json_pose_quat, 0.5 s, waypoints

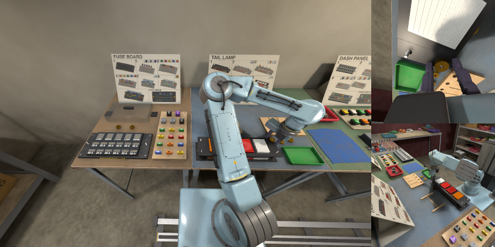R 351 -227 71, 0 0 -100, 82 57 0, 35. Base. Camera 18 186 575, 66 1 -76, 2 -100 0
{"arm": {"position": [0.351, -0.227, 0.071], "rotation": [0.000, 0.465, 0.885, 0.002], "gripper": 0.035}, "base": [0.000, 0.000, 0.000]}

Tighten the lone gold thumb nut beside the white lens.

{"arm": {"position": [0.367, -0.234, 0.071], "rotation": [0.000, -0.090, 0.996, 0.004]}}
